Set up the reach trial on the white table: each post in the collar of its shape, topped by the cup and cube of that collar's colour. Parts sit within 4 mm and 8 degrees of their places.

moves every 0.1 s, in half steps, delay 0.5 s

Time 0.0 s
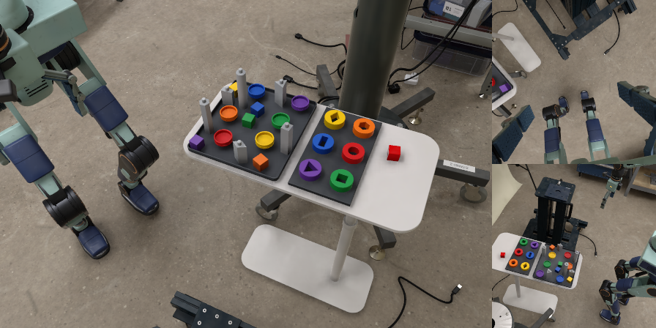C552 R406632373499600500430500429138e367516437

hold
B502502500
B507507500
B514514500
B520520500
B526526500
B530530500
B533533500
B534534500
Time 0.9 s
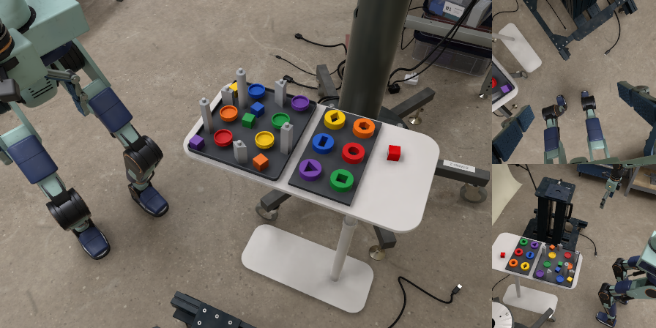C552 R408632373500600500430500429138e369516437

B534534500
B532532500
B529529500
B524524500
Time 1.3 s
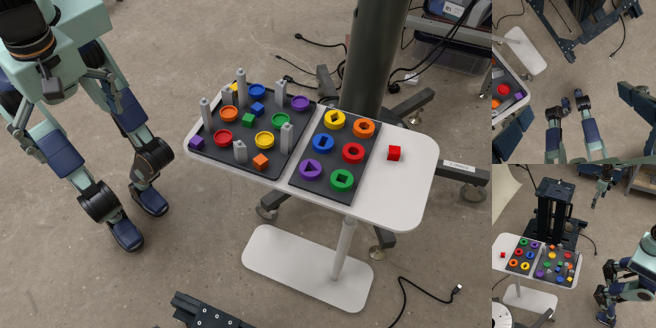C552 R427632373500600500430500429138e389516437

B519519500
B512512500
B506506499
hold
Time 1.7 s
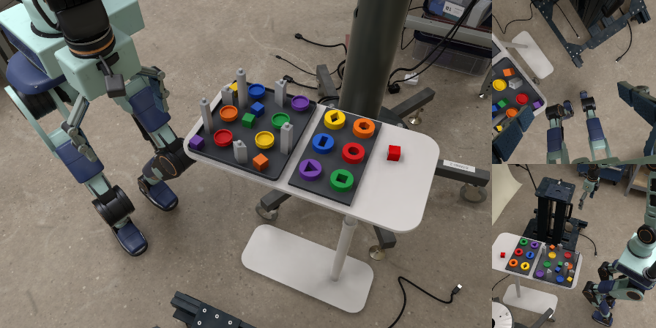C552 R447632373499600500430500429138e408516437

hold
hold
hold
R501494507
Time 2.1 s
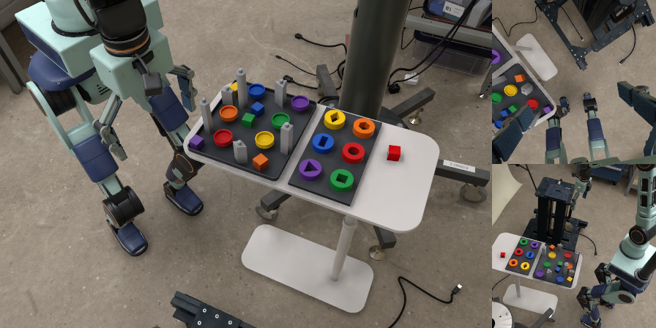C552 R456633374499600500430500429138e416516437

R503490516
R507498541500498500500
R511514564500494500460
R513524579500488500460
R517532590500482500460
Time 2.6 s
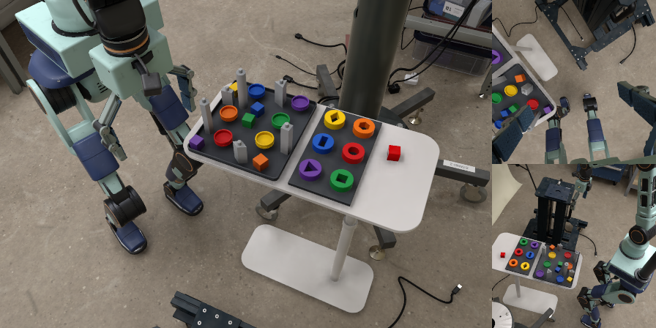C552 R455632373499600500430500429138e417516437

R517538590500480500460
R516540593502478499460
R515540591502478499460
R515540588500480500460
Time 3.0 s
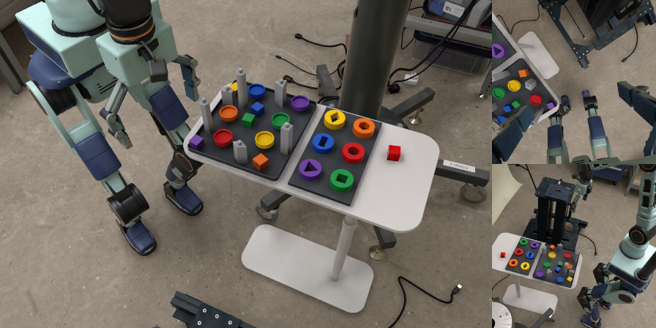C552 R457633384499600500432500426135e415514444

R517544590500478500463
R517546590502478499500
R514546587503480500500
R513548582503482500500
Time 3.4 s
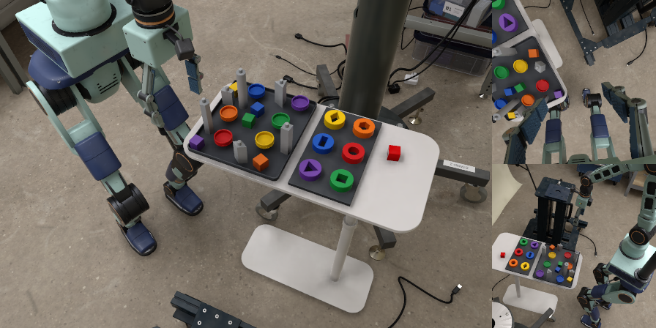C552 R461641404500600500445500417083e414512450

R513548570502486499500
R510544554502492499500
R507536533
R503524516
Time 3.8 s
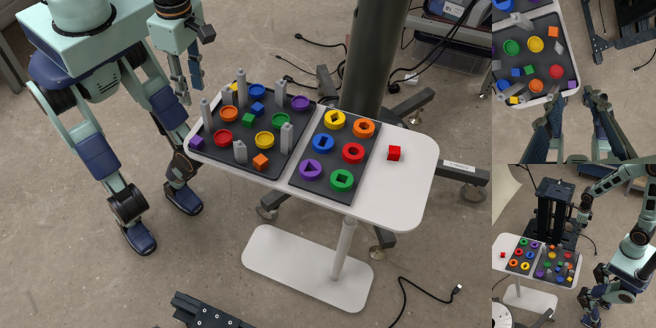C552 R464651423500600499459499409039e418513452

R499512506
hold
hold
hold
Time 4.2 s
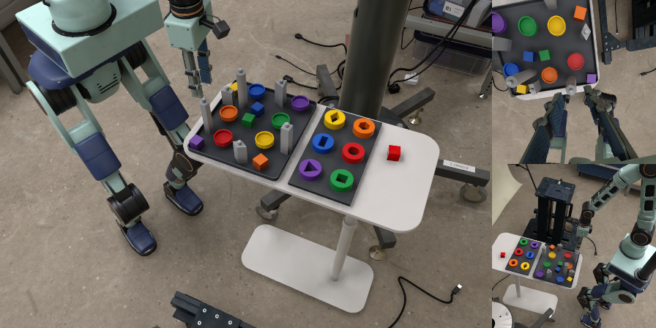C552 R466660436500600500467500406039e424514451

R500508497
R497520497
R495534497
R493542495
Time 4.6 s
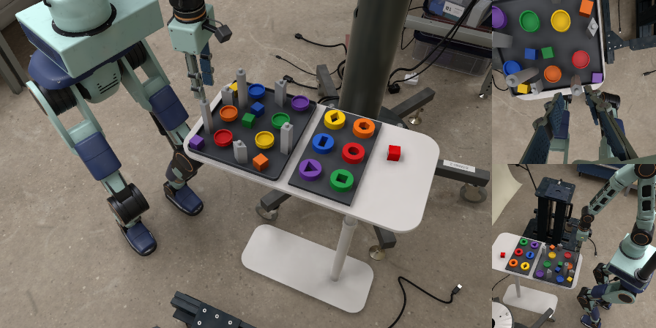C552 R467663438500600500467500406039e427516450

R495544497
R499542498
R500534500
R500526500
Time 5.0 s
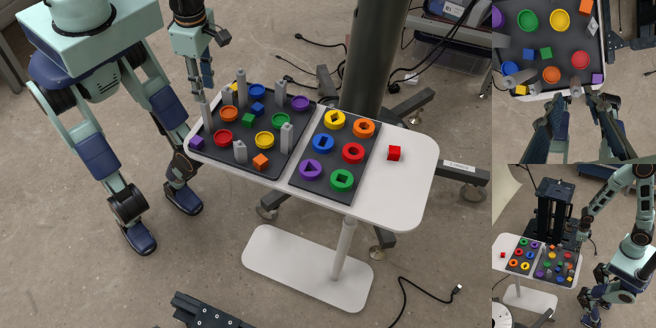C552 R466667437500600501467501406039e431517447

R500518500
R500512500497500500461
R500506500
R500504500
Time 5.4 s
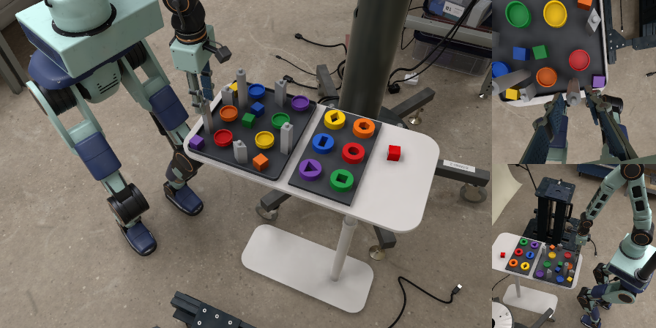C552 R465676437500600501467501406039e440522444

hold
hold
R502488499
R507470499
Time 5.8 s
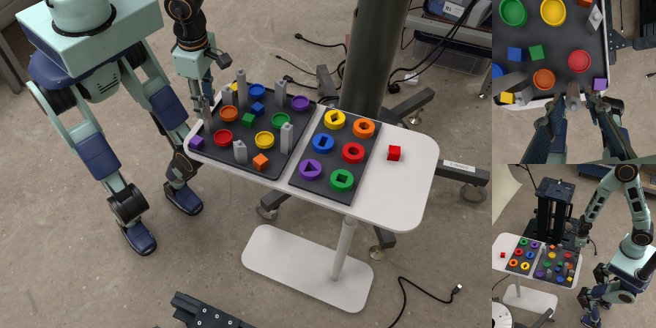C552 R465679437500600500467500406026e443524444

R527450498500498500500
R554442500502496499500
R580448497501494502500
R594460495501490502500
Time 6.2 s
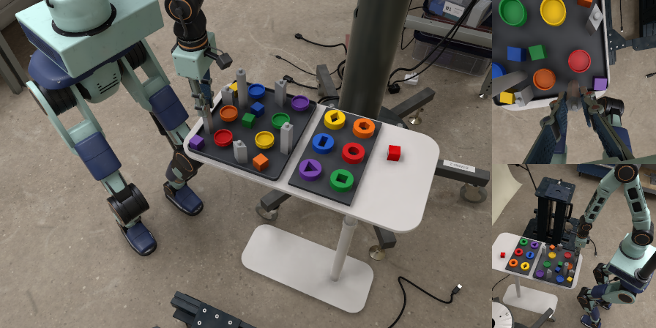C552 R466678437500600500467500406022e442524444

R603472496500486500500
R607480495500484497500
R607486495500484497500
R609490494502484499500
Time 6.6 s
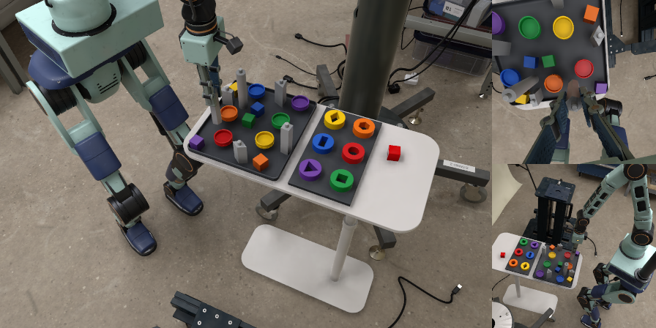C552 R476667436500600500469500405022e436520447

R607494495500484500500
R607496495499486498500
R608496496500486497500
R607496495500484497500
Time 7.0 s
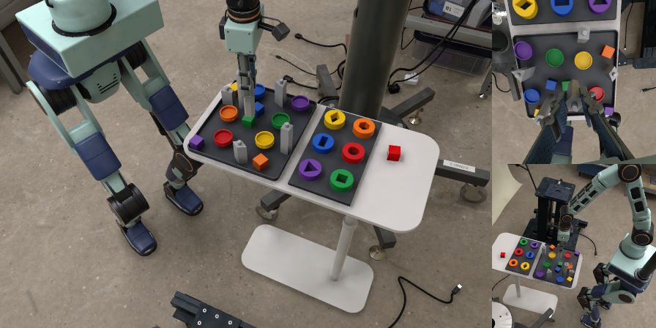C552 R499663435499600500480500402022e444525444

R609500494500484497500
R607502495499484498500
R609504494499486498500
R607506495499488496500
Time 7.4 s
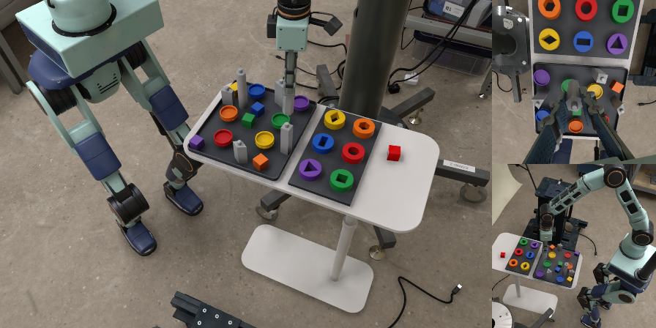C552 R522661434499600501491500400022e456535442

R594512495499490496500
R580514497
R554518497
R529518497
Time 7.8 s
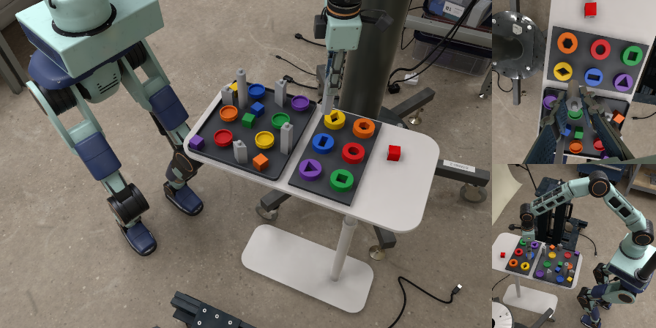C552 R546662432498600501503501400022e470551440

R510510500
hold
hold
hold
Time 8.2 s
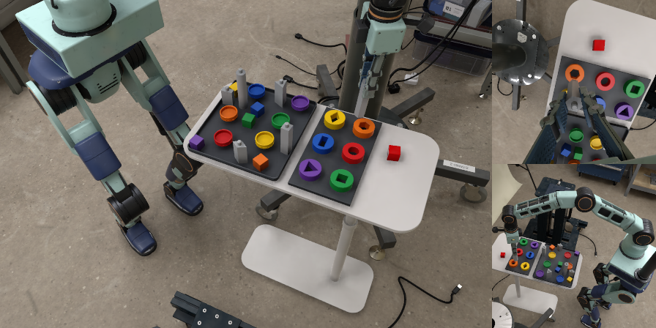C552 R563665431499600500507501400022e480569442

R502508496500498500500
R502518496
R502526496
R502526496
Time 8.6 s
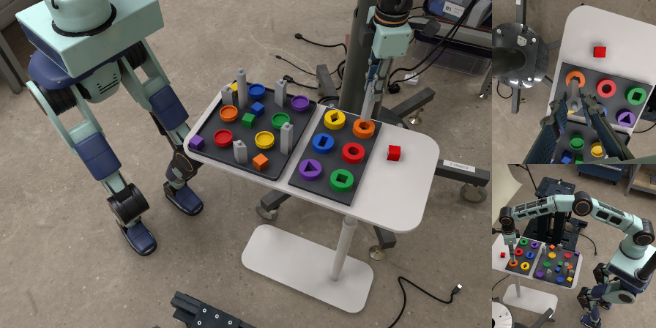C552 R564666431500600500507500400022e481570443

R500524497
R502522499
R500522500
R500522500
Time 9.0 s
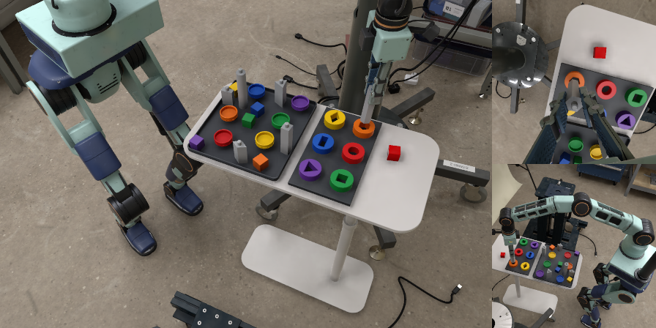C552 R564670430500600500508500400022e482573442

R500516500
R502510499
hold
R500502500
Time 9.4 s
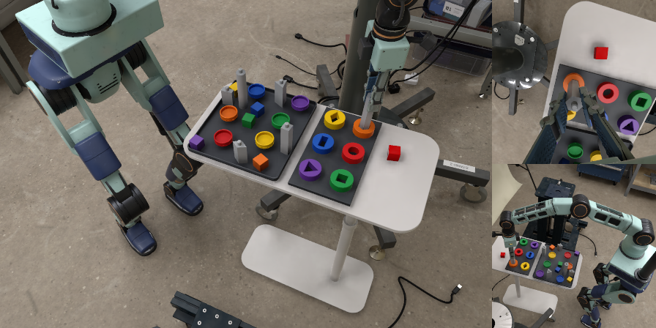C552 R564675430500600500508500400022e483576442

hold
hold
R502500499500500500513
hold
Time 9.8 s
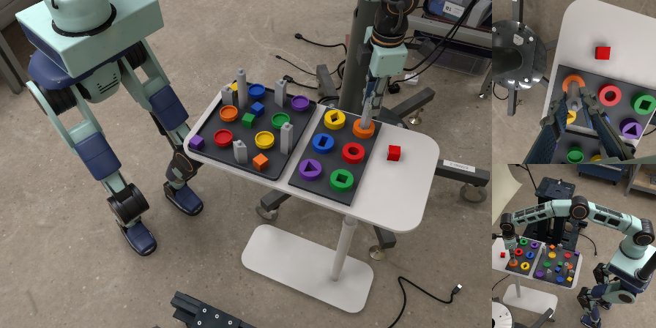C552 R564678430499600500508500400022e483578442

hold
hold
R498498501
R500488500
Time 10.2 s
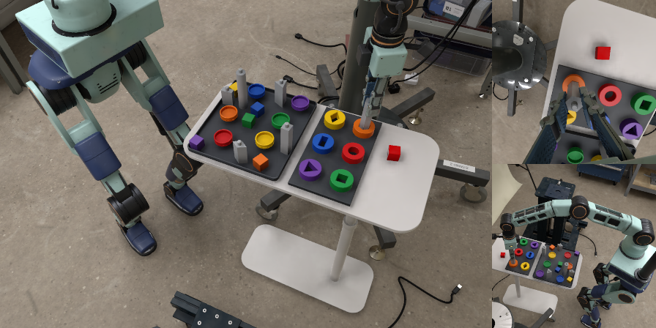C552 R564678430500600500508500400022e483577442

R500472500
R497448500
R490432498
R467436491500508500500
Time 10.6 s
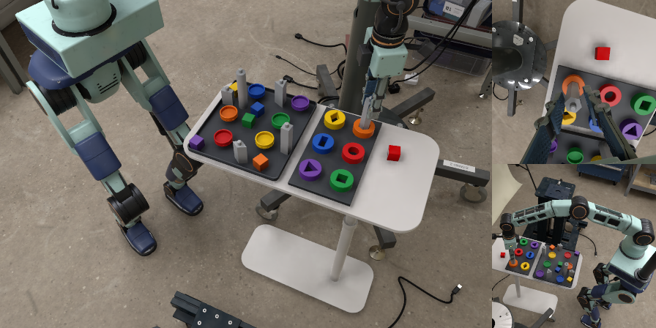C552 R564678430500600500508500400035e483578442

R442452486501516502500
R427470480501526502500e450418477
R423486478501532502500
R421500479501534502500
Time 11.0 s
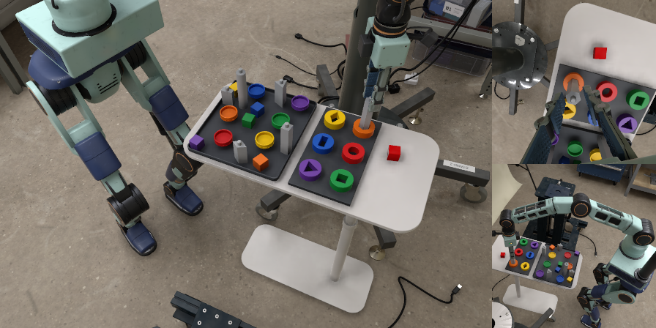C552 R564668430500600500508500400035e481570442

R421504479500536500500
R424508480498536501500
R424512480500536503500
R424516480501536502500
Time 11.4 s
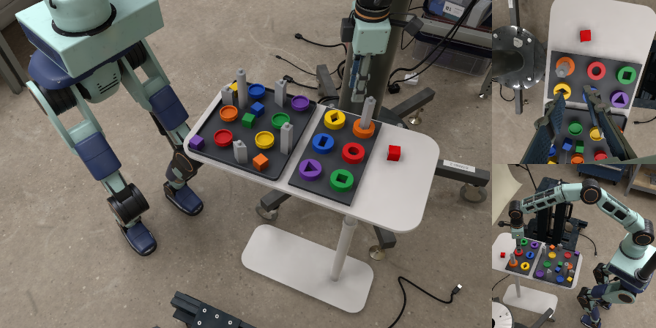C552 R549661426500600500490500400035e471553438

R424518480501534502500
R431524482501526502500
R440530484500518503500
R461528488498510501500
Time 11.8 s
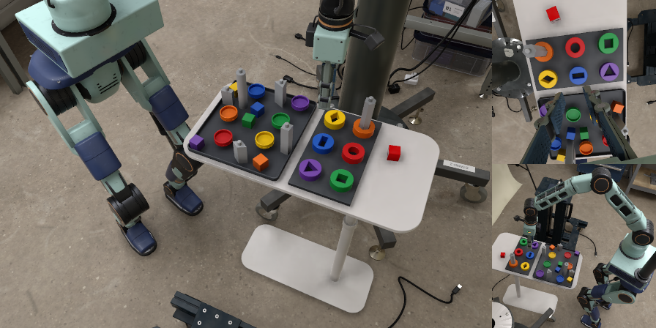C552 R532662422500600500464500407035e462542438

R483522496
R494514499
hold
hold
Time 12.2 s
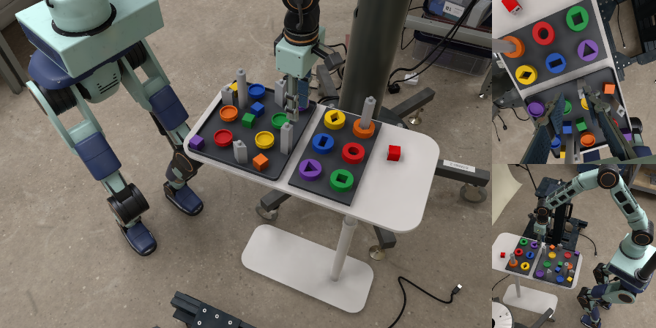C552 R517667418500600500446500416035e456537437

hold
R500506500
R500516500
R501528502
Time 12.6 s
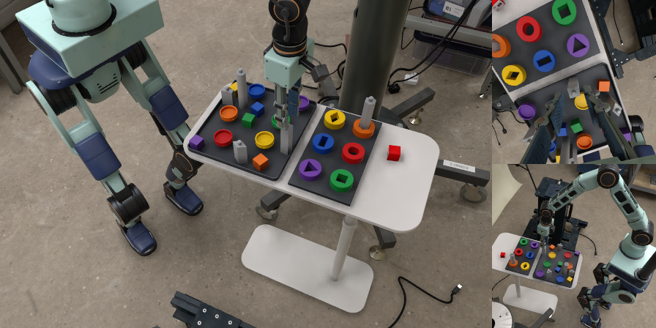C552 R515671417500600500444500417035e456537436

R500536503
R498538501
R500532500
R500526500
R500520500
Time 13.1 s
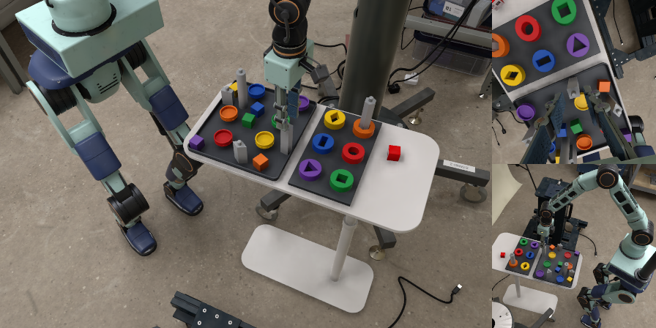C552 R515673418500600500445500417035e458539436

R500514500
R500508500500500500465
R500504500
R500504500
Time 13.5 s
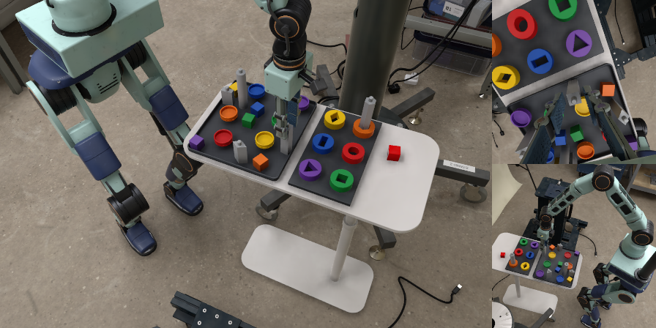C552 R515680418500600500445500417035e461543435

hold
hold
R502488499
R505470496
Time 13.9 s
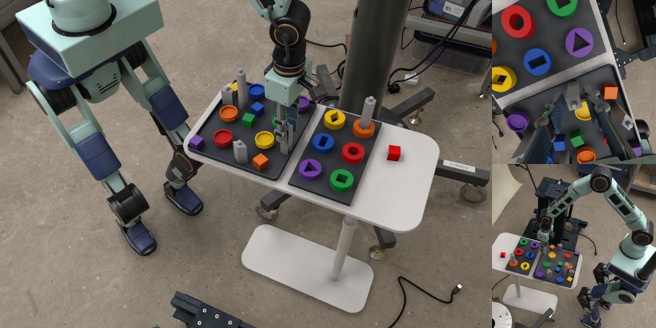C552 R515683418500600500445500417033e462544434

R522448482500496500500
R540434464500494500500
R558442447501492502500
R572458436500490500500
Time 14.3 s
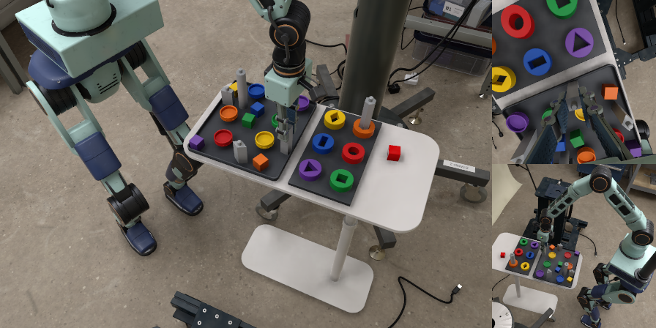C552 R515683418500600500445500417020e462544434

R581476428500488500500
R581486428499488498500
R573500435499490498500
R564508445500492497500
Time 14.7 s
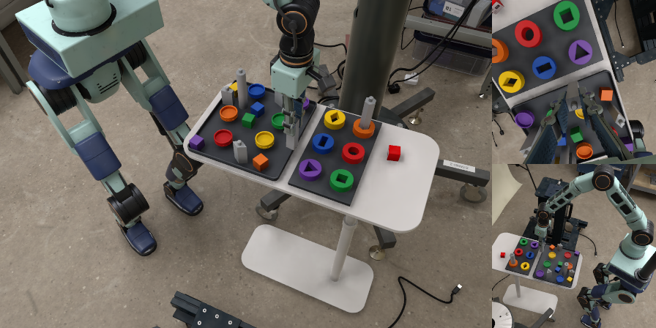C552 R521672412500600500447499415020e460543433

R543518464
R520520484
R506512495
hold
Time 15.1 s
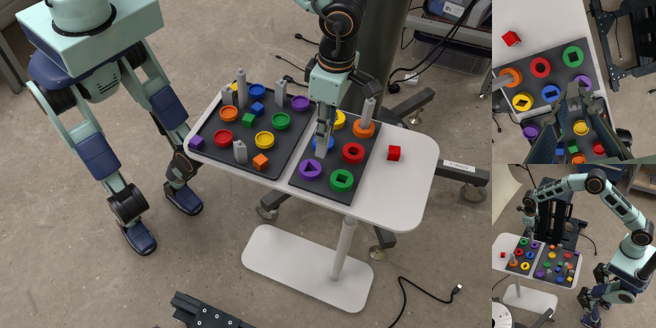C552 R535667399498600500454500411020e466553428

R500500500
hold
R500502500
R500508500
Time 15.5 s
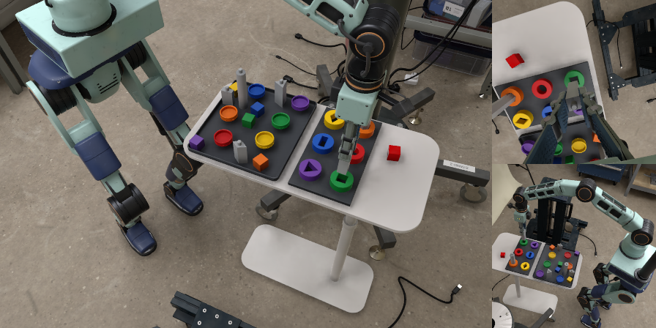C552 R545670391499600501457500410020e471567424

R500516500
R500524500
R500526500
R502526499
R499524498
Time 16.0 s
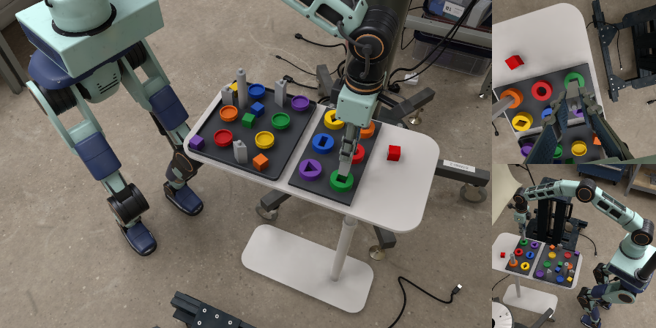C552 R545671391500600500457500410020e471567424

R499522498
R500520500
R500516500
R500512500
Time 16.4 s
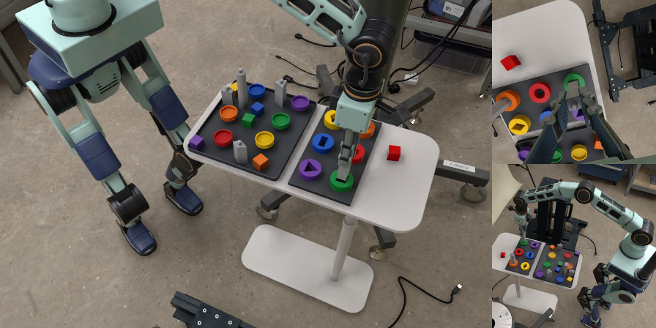C552 R545676391500600501457500410020e472570423

hold
hold
R500502500500500500513
hold
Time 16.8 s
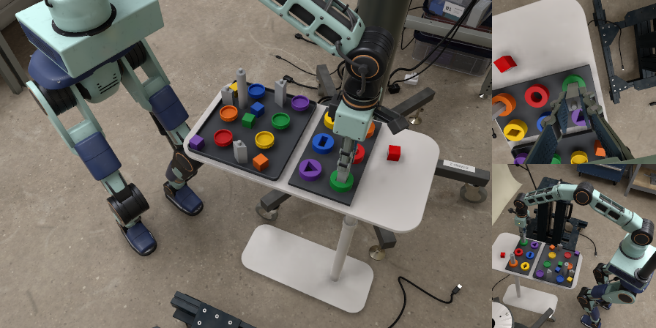C552 R545681391500600501457500410020e473573423

hold
hold
R500492500
R500480500
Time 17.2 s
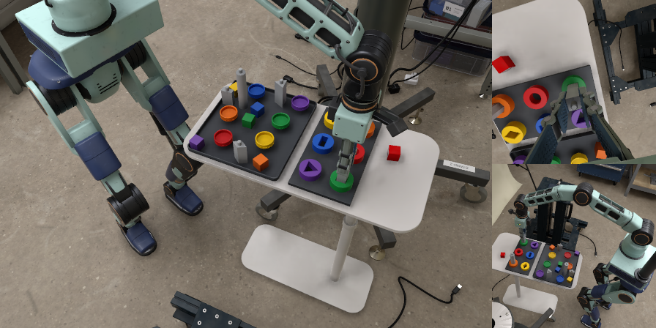C552 R545681391500600500457500410020e473573423

R498460501
R497442505
R484434521
R463438543
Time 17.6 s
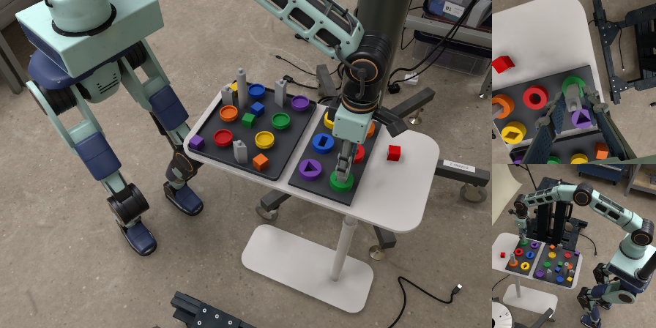C552 R545682391500600500457500410033e473573423

R445450563498500501507
R436464573
R434476577
R433482579
